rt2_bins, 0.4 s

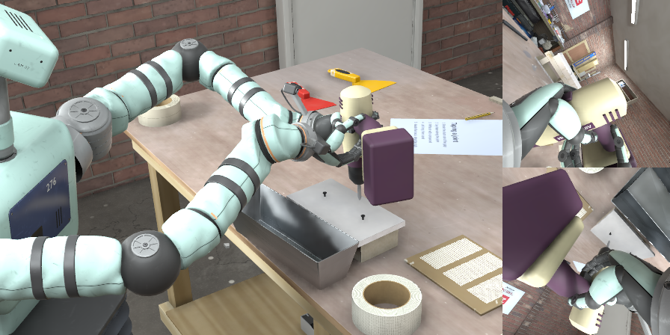R 612 256 272, 67 69 28, 5 33 -94, 48, tips 13 8 104, 18 66 105, 3 70 105. L 617 287 276, 56 -76 33, -83 -53 17, 29, tips 1 -10 102, 23 -53 105, 3 -51 100. Camera 777 -922 823, -27 85 -46, 96 26 -7

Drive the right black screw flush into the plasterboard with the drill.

0 128 128 128 128 128 128 152 128 128 128 128 128 128 128 128 128 128 128 128 128 128 128 211 128 128 128 128 128 128 128 128 128
